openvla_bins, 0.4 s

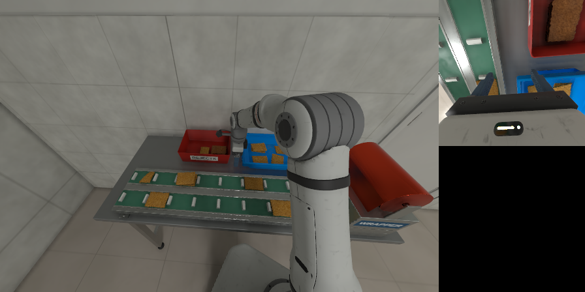R 84 58 749, 0 73 69, 7 -68 73, 82. Base. Head 29 44. Camera 686, 0 -72 -69

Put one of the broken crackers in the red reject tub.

186 168 98 128 128 128 191 128 128 128 128 128
